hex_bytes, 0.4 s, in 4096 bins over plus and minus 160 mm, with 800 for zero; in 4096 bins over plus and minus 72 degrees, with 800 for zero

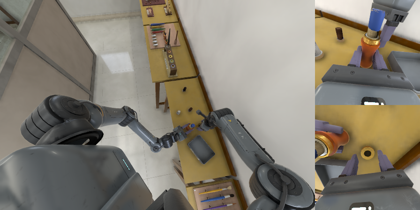R 324 781 141, 0 100 2, 60 -2 80, 58. L 239 788 128, 85 21 48, 49 1 -87, 34. Base. Camera 826, 0 93 36, 100 0 0

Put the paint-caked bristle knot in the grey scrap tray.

86278D3E17AC8729D5612800800800800800800FFF800800800
